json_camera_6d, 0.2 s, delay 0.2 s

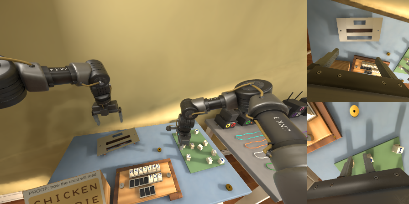R 169 274 645, -1 85 53, -1 -53 85, 31. L -240 108 568, 0 84 54, 98 -10 16, 110. Base. Camera 659, 0 -84 -54
{"right": {"position": [0.169, 0.274, 0.645], "rotation": [-1.000, 0.000, -0.010, -0.008, -0.532, 0.847], "gripper": 0.031}, "left": {"position": [-0.240, 0.108, 0.568], "rotation": [-0.189, -0.527, 0.829, 0.982, -0.102, 0.159], "gripper": 0.110}, "base": [0.000, 0.000, 0.000]}

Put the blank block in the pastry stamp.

{"right": {"position": [0.260, 0.236, 0.718], "rotation": [-0.996, -0.052, 0.074, 0.090, -0.535, 0.840], "gripper": 0.031}, "left": {"position": [-0.240, 0.108, 0.568], "rotation": [-0.189, -0.527, 0.829, 0.982, -0.102, 0.159], "gripper": 0.110}, "base": [0.000, 0.000, 0.000]}
